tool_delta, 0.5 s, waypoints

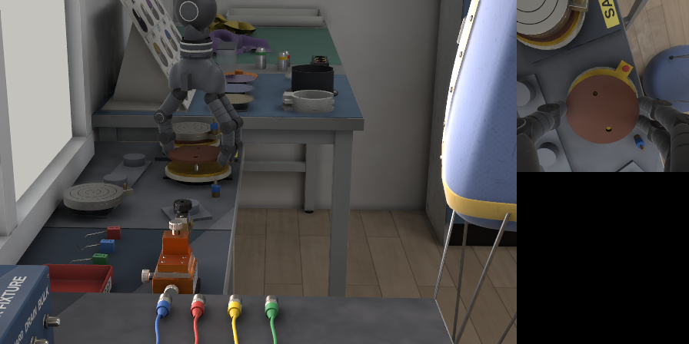R -110 454 1569, 0 100 0, 91 0 -41, 101, tips 0 -64 177, 15 59 178, -15 60 178. Camera 512, 0 30 95, 100 -1 0

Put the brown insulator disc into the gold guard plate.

R501501504499500500485t500524499i500483499m500479499
